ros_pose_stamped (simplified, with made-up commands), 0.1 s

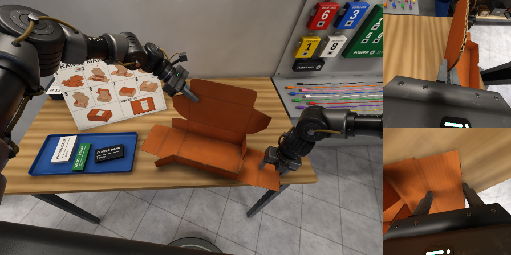R 470 -268 14, 1 4 -100, -19 -98 -5, 72. L 624 55 219, -14 -75 -64, -98 18 0, 3. Base. Head 7 53. Camera 121 8 697, 60 7 -79, 12 -99 0
right_pose: {position: {x: 0.4702, y: -0.2683, z: 0.0141}, orientation: {x: -0.995, y: 0.096, z: -0.002, w: 0.023}}
right_gripper: {position: 0.0715}
left_pose: {position: {x: 0.6240, y: 0.0548, z: 0.2194}, orientation: {x: 0.579, y: -0.697, z: 0.270, w: 0.326}}
left_gripper: {position: 0.0027}
base: {forward: 0.0000, left: 0.0000, turn_left: 0.000}
head: {pan: 0.122, tilt: 0.918}

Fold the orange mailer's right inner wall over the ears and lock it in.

right_pose: {position: {x: 0.4730, y: -0.2588, z: 0.0134}, orientation: {x: -0.995, y: 0.097, z: -0.003, w: 0.032}}
right_gripper: {position: 0.0695}
left_pose: {position: {x: 0.6236, y: 0.0552, z: 0.2106}, orientation: {x: 0.583, y: -0.694, z: 0.264, w: 0.330}}
left_gripper: {position: 0.0000}
